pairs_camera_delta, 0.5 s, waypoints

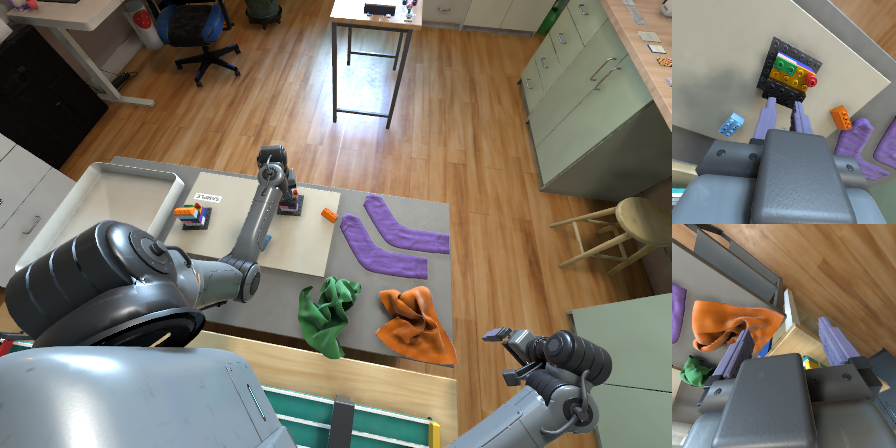R 423 326 638, 0 44 90, 60 72 -35, 94. L -183 -103 939, 0 44 90, 99 -15 7, 24. Base. Head 53 64. Camera 910, 0 -44 -90

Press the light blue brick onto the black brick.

R: position x=+0 y=+0 z=+0 | L: position x=-54 y=+84 z=-24 rotation rx=+0.0 ry=-15.5 rz=-30.9 grip=+54 | base forward=+0 left=+0 turn_left=+0.0
